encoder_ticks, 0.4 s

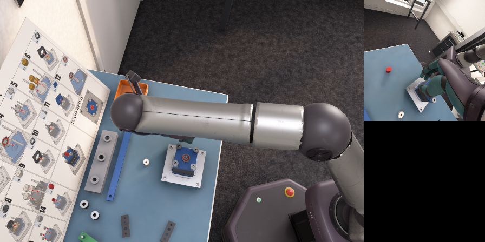R joints 34 46 11 57 -25 110 151, 470 -307 127, 1 -1 -100, -100 -6 -1, 16, tips 15 31 124, 24 63 126, 6 63 126, -10 40 66, -22 39 59. Torso joints 610. Base. Camera 584 14 925, -15 -40 -91, -97 24 6
2434,2568,2171,2696,1758,3299,3764,16,15,31,124,24,63,126,6,63,126,-10,40,66,-22,39,59,610,0,0,2048

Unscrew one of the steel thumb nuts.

2385,2581,2068,2669,1922,3349,3912,17,15,31,125,24,62,126,6,63,126,-10,40,67,-21,39,59,610,0,0,2048
